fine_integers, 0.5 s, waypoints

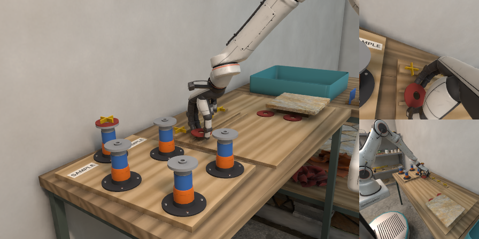R 698 -46 872, 1 1 -100, 80 -60 0, 65, tips 21 21 177, 33 105 178, 9 109 178, -14 58 81, -31 59 73. Base. Camera 151 1050 1355, 47 -81 -34, -87 -49 -4
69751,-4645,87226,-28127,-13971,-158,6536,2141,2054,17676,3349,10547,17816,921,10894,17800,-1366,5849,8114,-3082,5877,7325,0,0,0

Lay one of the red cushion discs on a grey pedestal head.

70552,222,96765,-27576,-14935,-114,5070,2153,2782,17576,3328,10102,17773,911,10659,17754,-1470,6037,7959,-3056,5919,7288,4,-2,-2
